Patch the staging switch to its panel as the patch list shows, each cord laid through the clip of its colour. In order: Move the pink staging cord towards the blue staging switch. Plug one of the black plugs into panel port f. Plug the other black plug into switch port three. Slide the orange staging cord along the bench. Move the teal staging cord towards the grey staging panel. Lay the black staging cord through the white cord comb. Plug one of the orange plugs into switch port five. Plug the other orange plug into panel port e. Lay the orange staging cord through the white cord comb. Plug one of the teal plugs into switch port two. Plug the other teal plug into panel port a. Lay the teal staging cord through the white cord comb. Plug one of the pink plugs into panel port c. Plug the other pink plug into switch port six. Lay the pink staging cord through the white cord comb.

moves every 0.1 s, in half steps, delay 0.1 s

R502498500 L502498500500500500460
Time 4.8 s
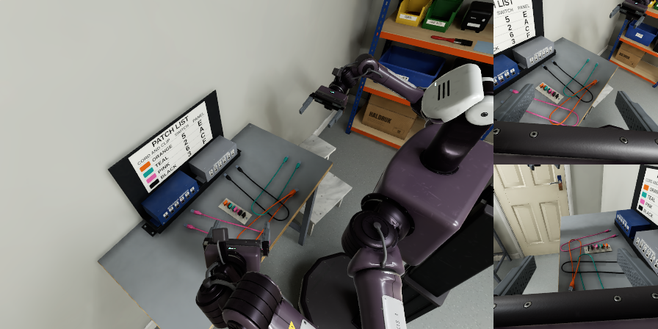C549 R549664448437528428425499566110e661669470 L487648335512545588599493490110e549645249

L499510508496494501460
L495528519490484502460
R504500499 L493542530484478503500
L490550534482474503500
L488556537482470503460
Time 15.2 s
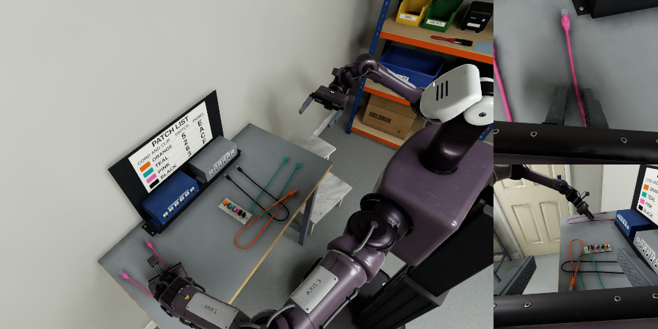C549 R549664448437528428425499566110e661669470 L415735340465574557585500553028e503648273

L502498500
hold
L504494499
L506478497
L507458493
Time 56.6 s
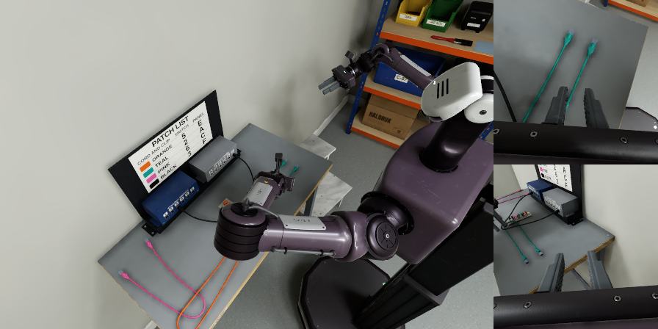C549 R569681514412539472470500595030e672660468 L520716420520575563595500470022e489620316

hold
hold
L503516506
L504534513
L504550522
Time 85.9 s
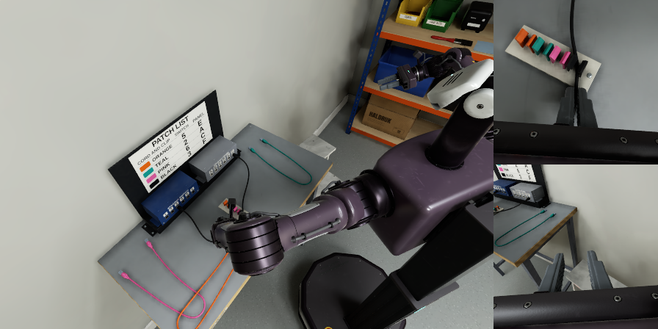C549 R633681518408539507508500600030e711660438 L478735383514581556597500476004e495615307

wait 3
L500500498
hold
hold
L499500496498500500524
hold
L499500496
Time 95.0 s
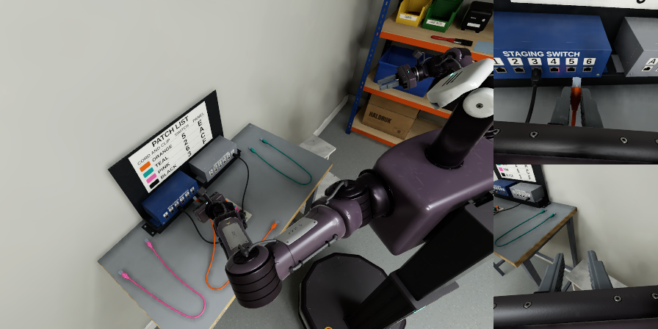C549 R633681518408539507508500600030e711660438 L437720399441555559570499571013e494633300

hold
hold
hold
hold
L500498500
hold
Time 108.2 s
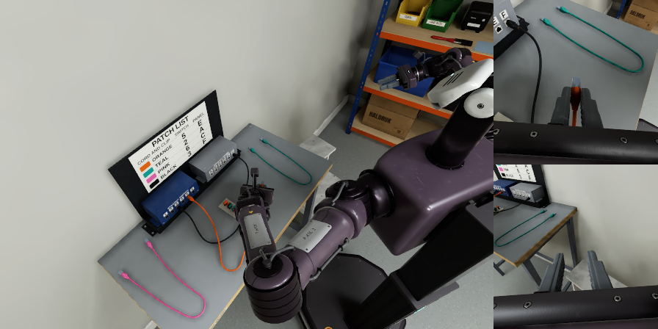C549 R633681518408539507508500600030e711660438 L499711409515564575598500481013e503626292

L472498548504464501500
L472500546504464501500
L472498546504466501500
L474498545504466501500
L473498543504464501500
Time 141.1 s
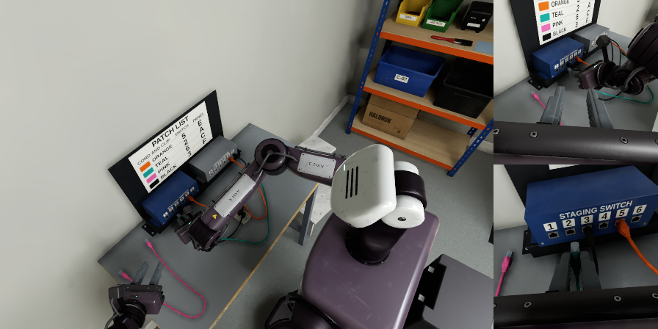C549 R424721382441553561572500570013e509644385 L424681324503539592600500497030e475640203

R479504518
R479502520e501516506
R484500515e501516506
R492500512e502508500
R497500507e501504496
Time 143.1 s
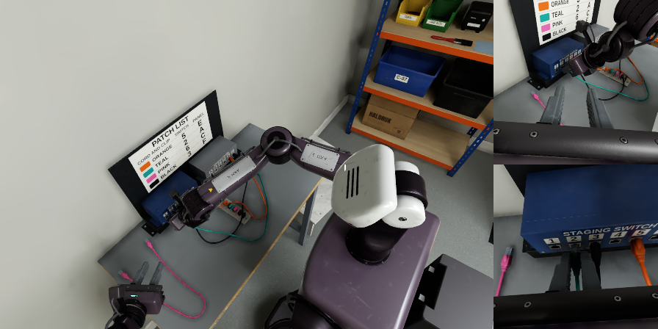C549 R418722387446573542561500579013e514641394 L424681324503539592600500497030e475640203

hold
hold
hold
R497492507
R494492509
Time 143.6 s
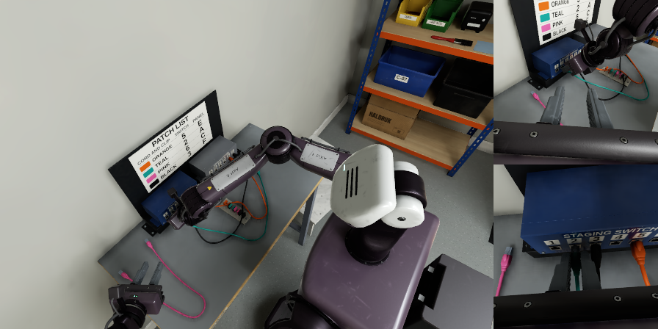C549 R417722387447574541561500579013e514641394 L424681324503539592600500497030e475640203

R490492512
R484492515
R481492518
R479490520
R479490520
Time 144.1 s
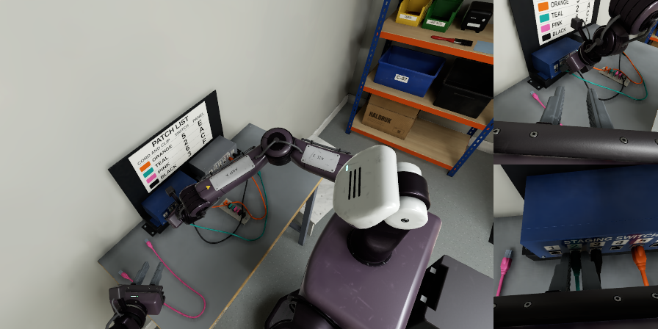C549 R416722388447574541561500579013e513641393 L424681324503539592600501497030e475640203

R477490520
R477492520
R483492517
R492494512
R501494504
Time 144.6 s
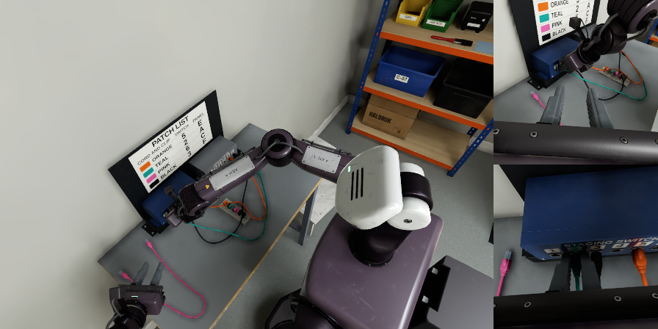C549 R415722389448575541561499579013e513642392 L424681324503539592600501497030e475640203

R502494502
hold
hold
hold
R504498499500500500500
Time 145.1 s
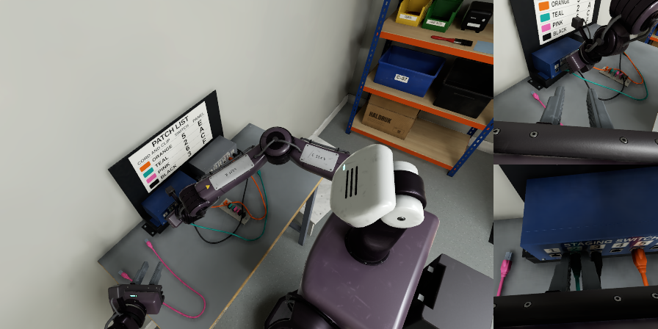C549 R415722389446573542561500579013e513641394 L424681324503539592600500497030e475640203

hold
hold
hold
R504498499500500500510
R504498499500500500507
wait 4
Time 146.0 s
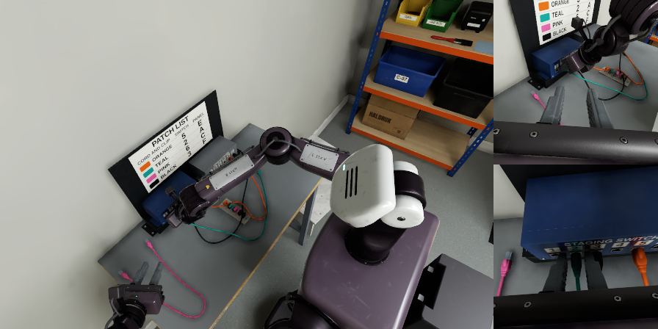C549 R415722388447574541561500579023e513641394 L424681324503539592600500497030e475640203

hold
hold
R504496501
R511480496500500502500
R523462490501502504510
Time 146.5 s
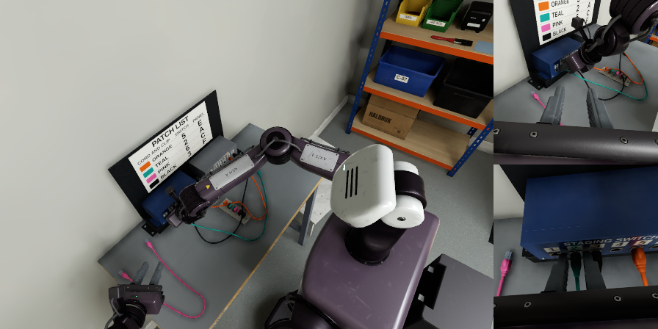C549 R416721388447574542561500579020e513641394 L424681324503539592600500497030e475640203

R544454498500506502500
R568454516500508500500
R584464537500512500500
R591478554500516500500
R591484563502518500500
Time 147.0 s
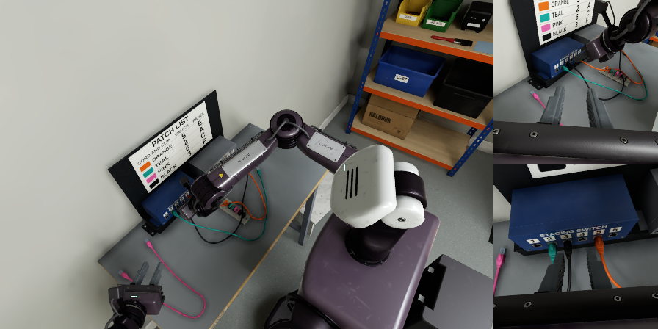C549 R432711392449573546567500574030e520634403 L424681324503539592600500497030e475640203

R593488562502518500500e544474541
R593492562500518500500e544452529
R595496562500518500500e545448522
R595500562502518500500e548468528
R595506562502518500500e551492535
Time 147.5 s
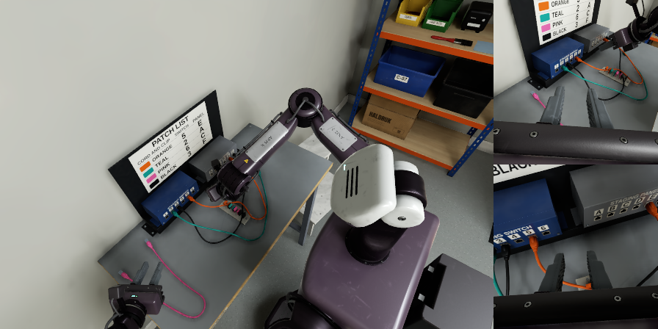C549 R457709409456572554578500563030e534624414 L424681324503539592600500497030e475640203

R593512562500518500500e555498537
R591514563500518500500
R592514560500518500500
R592518558502518500500
R590520559502518500500
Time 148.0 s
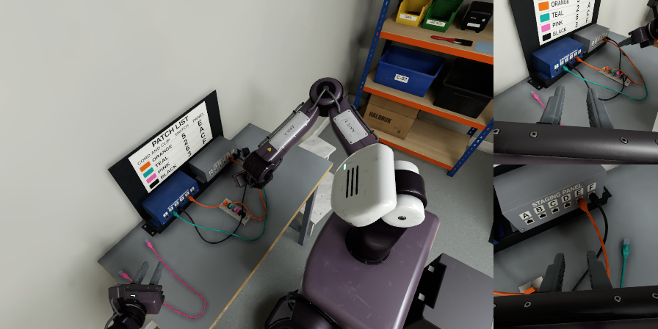C549 R482712426466571561587500549030e551623424 L424681324503539592600500497030e475640203

R586522558500516500500
R574518548500514500500e556510518
R557514534502510500500e538504509
R532506519502506500500
R511502506
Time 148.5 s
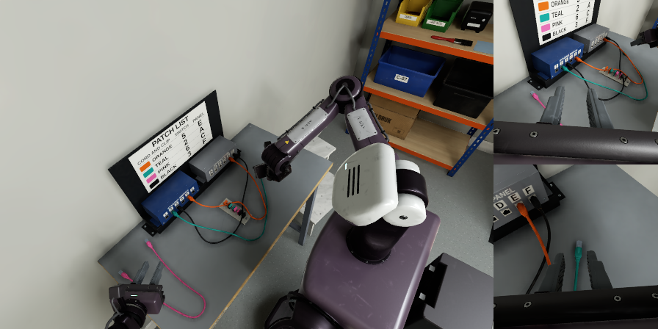C549 R501717438474571566593500537030e568627430 L424681324503539592600500497030e475640203

hold
hold
hold
hold
R498518509500506500496
R493540518500512500500
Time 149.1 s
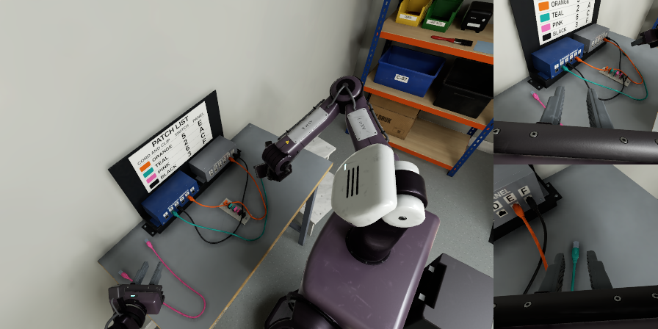C549 R501718438475571566593500536030e566627430 L424681324503539592600500497030e475640203

R488556525498516500500
R485560527498518502500
R490550522500514502500
R497536515
R500528510500502500500
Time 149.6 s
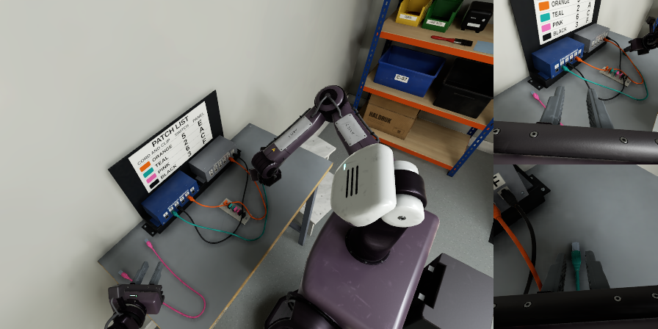C549 R498732445484571569597500523026e557635429 L424681324503539592600500497030e475640203

R500522510
R499512506
R502504502
hold
R502502500500500500475
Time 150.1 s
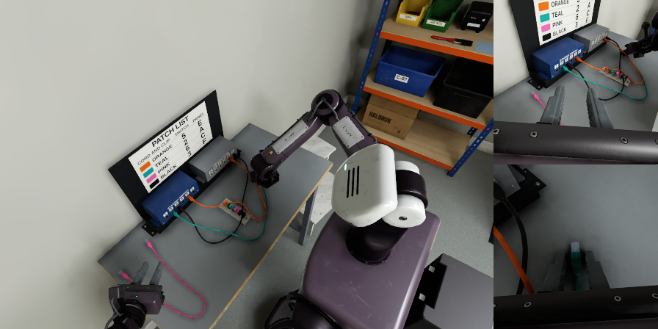C549 R497736446484571569597500523026e556637429 L424681324503539592600500497030e475640203

hold
hold
R504502501
hold
hold
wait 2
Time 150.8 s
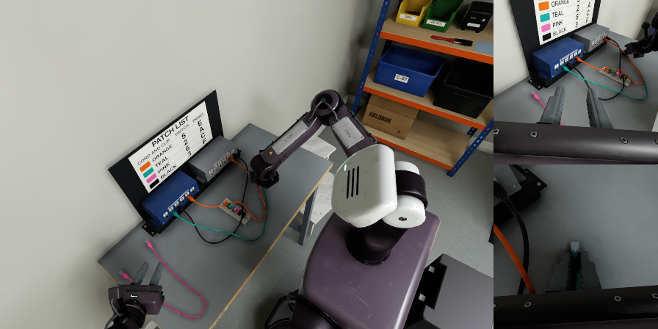C549 R497736446484570569597500523013e556637429 L424681324503539592600500497030e475640203

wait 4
R506480499498498500500
R509454492498496500500
R515430481500490500500
R521422472502482500500
R527434460500474500500
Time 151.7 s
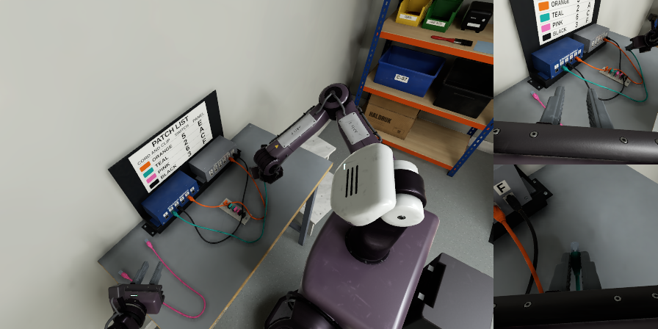C549 R499725443480571567596500529013e561633430 L424681324503539592600500497030e475640203

R530454452500468500500
R519468446500466502500
R497472440500466500500e545504504
R469472432500466500500e511508502
R446472429500466500500
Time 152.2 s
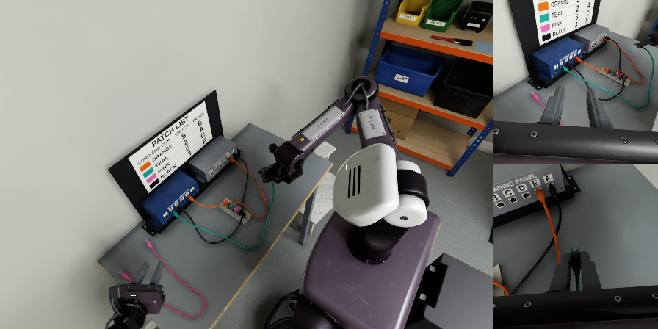C549 R502714429460571558583500556013e579629431 L424681324503539592600500497030e475640203

R425474436502466502500
R412478451503466506500
R403488479506468509500e480504500
R402498508509472515500e492508501
R406506529510476519500e499518504
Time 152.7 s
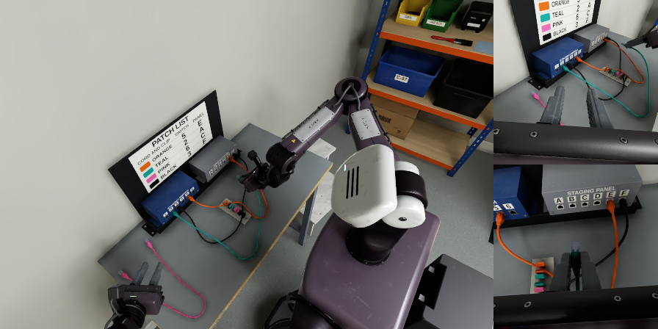C549 R478709417441566546561500579013e571628431 L424681324503539592600500497030e475640203

R416514540509480517500e506542509
R438526538508486513500e501546508
R462540527506492509500e493550507
R481548516
R492546512
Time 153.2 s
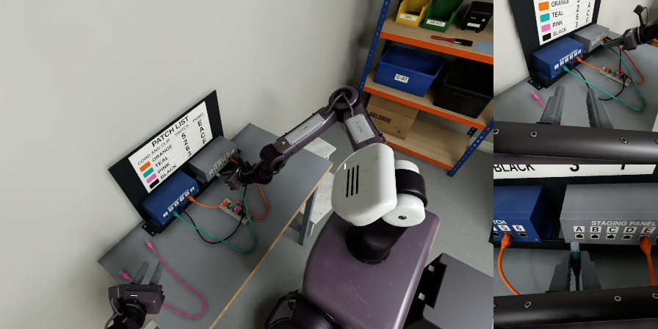C549 R460716425428556541550500587013e570638432 L424681324503539592600500497030e475640203

R497528507
hold
hold
hold
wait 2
R503500504
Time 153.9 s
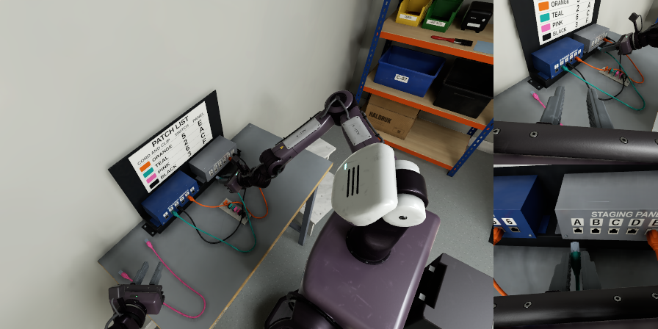C549 R458721426428556541550500587013e568641432 L424681324503539592600500497030e475639203

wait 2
R502498500
hold
R500498500
R491502508
R480504514500498500500
R478504514
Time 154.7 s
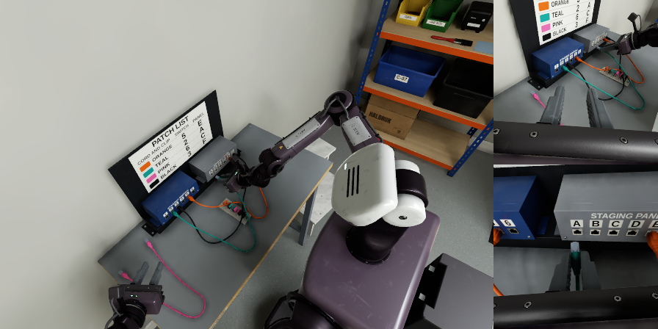C549 R457722427428556541550500587013e567641432 L424681324503539592600500497030e475639203

R484502513
R492500510
R495498507
R499500504
R500500502
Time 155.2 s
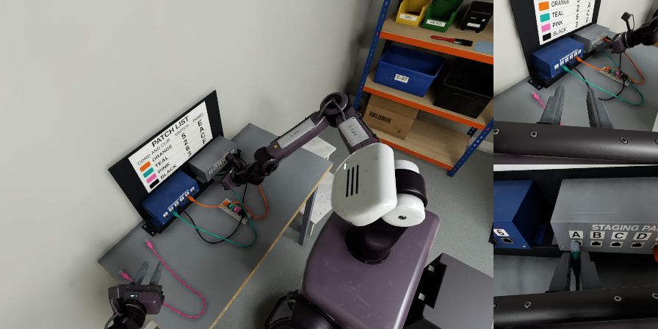C549 R453722430428556541549500587013e564642432 L424681324503539592600500497030e475639203

R500502502
R501504504
R501504506
R503504506
R503502508
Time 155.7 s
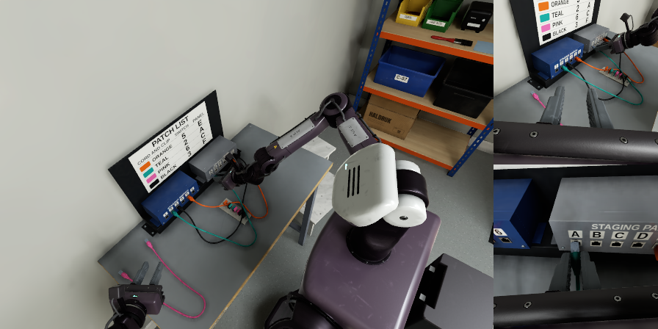C549 R453723431428556541549500587013e564642432 L424681324503539592600500497030e475639203

R503500508e504510501
R501496506494506491500e500514498
R499492504489514482500
R494490501485518476500
R492488501485520476500
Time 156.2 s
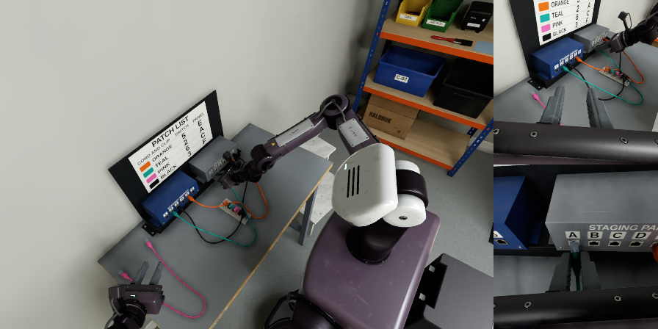C549 R453723431434563541553501585013e563644432 L424681324503539592600500497030e475640203

R490490502489514486500
R489490504495506497500
hold
hold
hold
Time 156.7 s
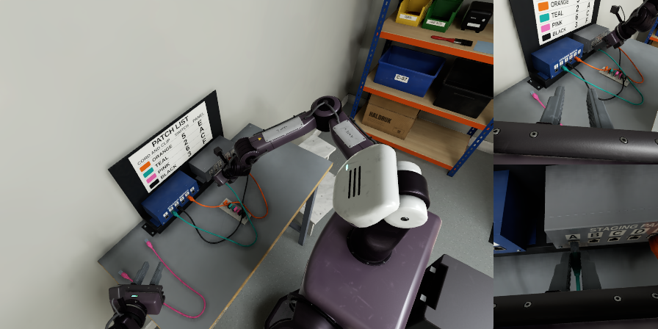C549 R453722430448576540561500579013e555643429 L424681324503539592600500497030e475640203

R500494500506500511500
R509496492511498518500
R518496487514492520500
R525496483514484520500
R524496487512482520500
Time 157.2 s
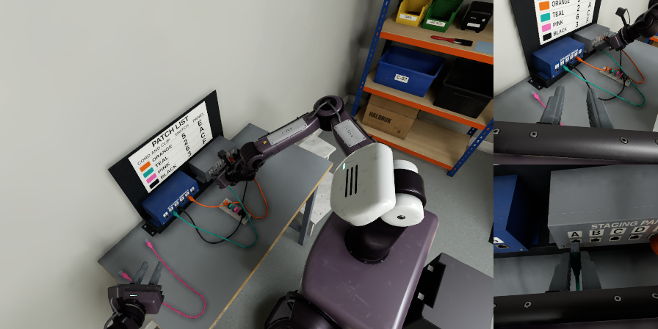C549 R454722429438565544558500582013e563644432 L424681324503539592600500497030e475640203

R521496490510482519500
R511498494506490511500
hold
hold
hold
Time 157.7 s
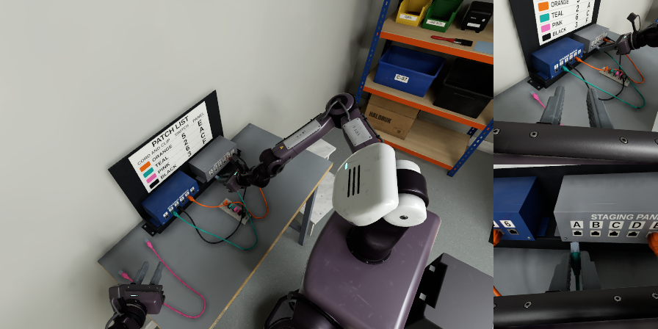C549 R457721427428556541550500587013e569644433 L424681324503539592600500497030e475640203

R504498499
hold
hold
R504498499
hold
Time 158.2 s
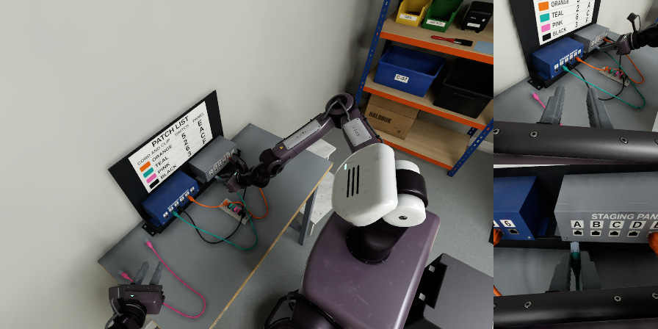C549 R457722427428556541550500587013e569644433 L424681324503539592600500497030e475640203

hold
R495500507497498496500
R486504513496500491500
R484504515497500492500
R486504513
R491502508
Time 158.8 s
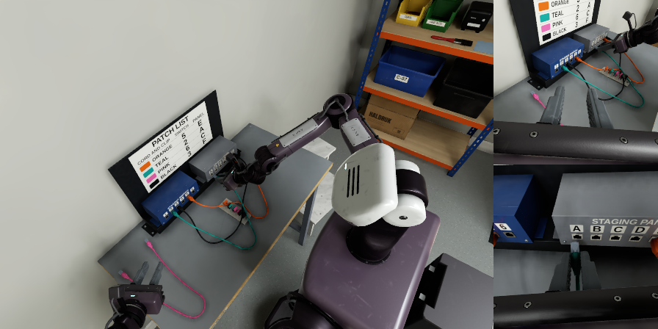C549 R454723429430560539549500587013e566644432 L424681324503539592600500497030e475640203

R495500505
R499498504
R499498504
R501502504
R503504504
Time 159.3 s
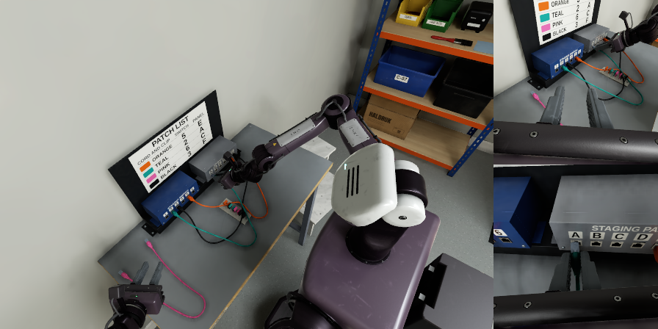C549 R453723430430560539549500587013e565644432 L424681324503539592600500497030e475640203

R503506504
R505504505500502500500
R505504507
R505502505498502498500
R503500504494506489500
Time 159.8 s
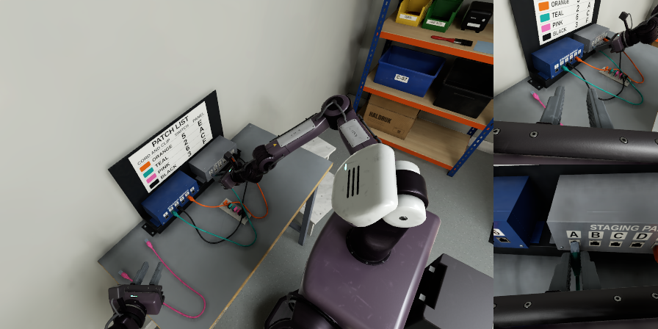C549 R453723431430559540549500587013e565645432 L424681324503539592600500497030e475640203

R498496502488512480500
R496492503485518476500e443484486
R496490501485520476500e440484481
R494490501489514484500e457496486
R494490503e479498494
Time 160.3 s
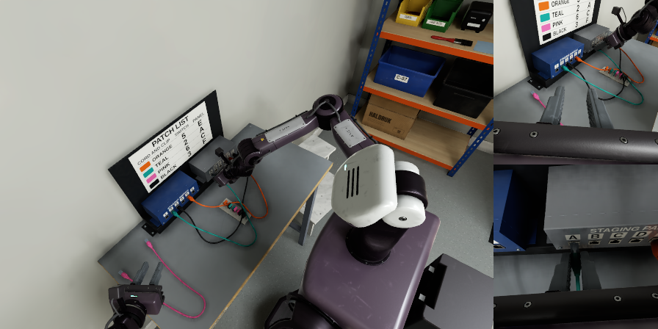C549 R452723431447575540559500580013e555642429 L424681324503539592600500497030e475640203

hold
R496492503500500502500
hold
hold
R493492505
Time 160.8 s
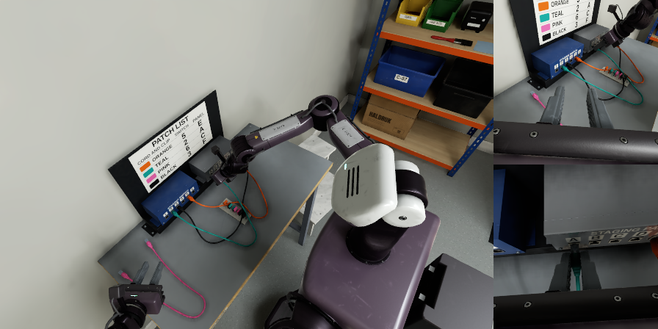C549 R452723431451579538561500579013e553642428 L424681324503539592600500497030e475640203

R489492508
R486492513
R482490515
R479490518
R475490519
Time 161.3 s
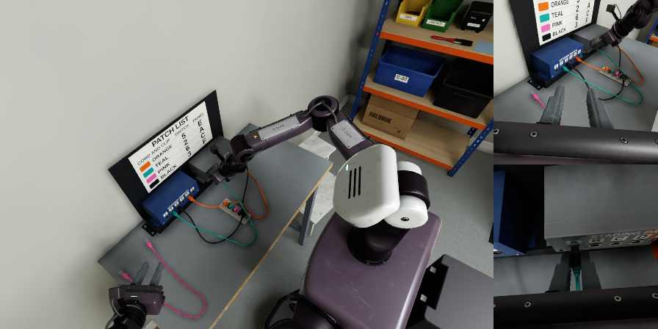C549 R451722432452579538561500579013e552642428 L424681324503539592600501497030e475640203

R473490521503500508500
R471490521
hold
R481490516
R490492510
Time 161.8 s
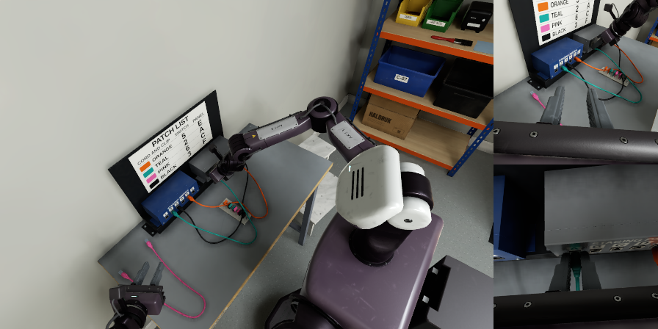C549 R450722433452580537561499579013e550642427 L425681324503539592600501497030e474640203

R498494502
R500494500
hold
hold
hold
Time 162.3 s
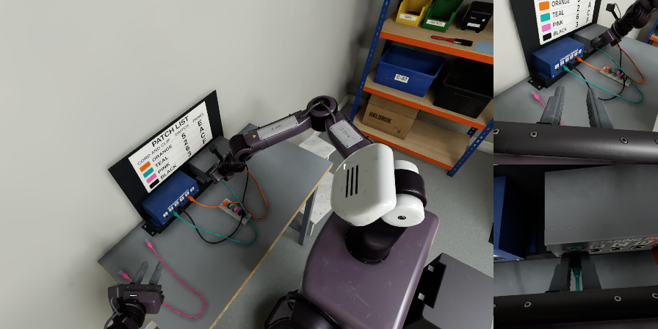C549 R450722433451578538561500579013e551642428 L424681325503539592600500497030e475640203

R498494500501500504510
R498494500501500504506
hold
hold
R502498500
